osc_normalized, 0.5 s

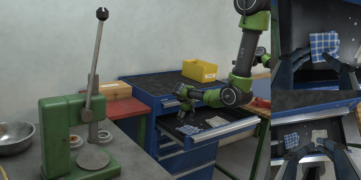R 412 -175 1052, 44 3 -90, -3 -100 -5, 4, tips 0 -11 145, 12 10 147, -12 10 146. L 449 126 849, 14 -13 -98, 0 -99 13, 30, tips 0 24 145, 12 -23 147, -12 -23 146. Base. Camera -533 1110 1489, 80 -50 -33, -52 -85 6

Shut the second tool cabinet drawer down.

[0.000, 0.000, 0.000, 0.000, 0.000, 0.000, 0.93, 0.000, 0.000, 0.000, 0.000, 0.000, 0.000, 0.000, 0.000, 0.000, -0.057, -0.100, 0.407, 0.136, -0.107, 0.012, 0.52, 0.000, 0.000, 0.000, 0.000, 0.000, 0.000, 0.000, 0.000, 0.000, 0.000, 0.000, 0.000]
